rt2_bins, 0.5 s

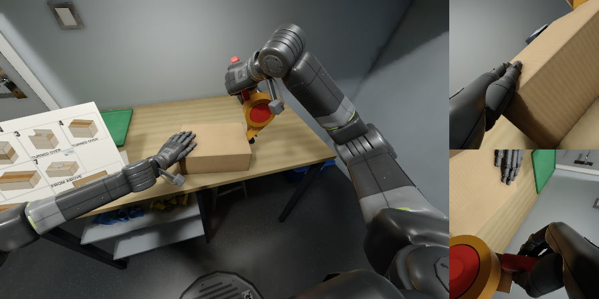R 567 -240 292, 66 -47 -58, 38 88 -28, 15, tips 16 29 124, 21 59 125, 4 59 124, -12 55 119, -29 59 109. L 547 -13 47, 36 -27 -89, -72 53 -45, 28, tips 51 -105 74, 27 -143 97, 4 -153 102, -18 -145 97, -40 -123 85. Base. Head -17 43. Camera 95 -27 550, 66 -22 -72, -30 -95 1

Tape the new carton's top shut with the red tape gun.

0 140 185 127 93 136 127 254 128 128 128 128 128 128 128 128 128 128 128 128 129 127 128 128 128 128 128 128 128 188 128 128 128 128 128 128 128 128 128 128 127 128 128 128 128 128 128 128 128 128
